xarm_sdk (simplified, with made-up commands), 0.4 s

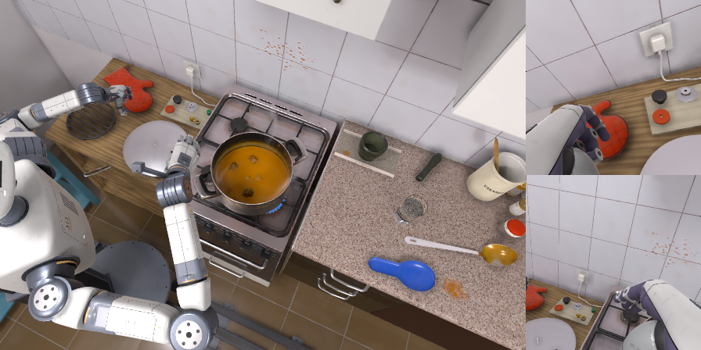R 459 37 433, -14 53 -84, 75 61 26, 96, tips 15 -12 123, 21 106 124, 4 106 125, -13 107 122, -28 104 102. L 386 495 183, 18 -11 -98, -52 -86 0, 32, tips 15 -14 109, 16 -79 109, 6 -43 75, -10 -40 66, -21 -39 59. Base. Camera 427 -516 1326, 24 38 -89, 89 -46 5
right.set_servo_cartesian([459.3, 36.6, 432.8, 162.7, -28.8, 137.6])
right.set_gripper_position(850)
right.move_thumb(15.0, -12.1, 123.1)
right.move_index(21.1, 105.7, 124.2)
right.move_middle(4.0, 106.3, 125.3)
right.move_ring(-12.5, 106.7, 121.6)
right.move_little(-28.1, 104.4, 102.2)
left.set_servo_cartesian([386.4, 495.5, 182.6, 180.0, -12.2, -31.1])
left.set_gripper_position(286)
left.move_thumb(15.5, -14.1, 108.9)
left.move_index(15.5, -79.5, 109.4)
left.move_middle(6.0, -43.3, 74.7)
left.move_ring(-9.7, -39.8, 66.1)
left.move_little(-20.9, -39.1, 59.1)
base.move(0.0, 0.0, 0.0)

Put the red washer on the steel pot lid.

right.set_servo_cartesian([459.4, 36.7, 433.2, 162.7, -28.8, 137.7])
right.move_thumb(14.9, -12.0, 123.1)
right.move_ring(-12.6, 106.7, 121.6)
left.set_servo_cartesian([430.7, 507.9, 153.8, 179.8, -8.9, -28.4])
left.move_thumb(15.4, -14.0, 109.2)
left.move_index(15.3, -79.6, 109.3)
left.move_middle(6.0, -43.3, 75.0)
left.move_ring(-9.7, -39.7, 66.1)
left.move_little(-21.5, -39.1, 59.0)
base.move(0.0, 0.1, 0.0)
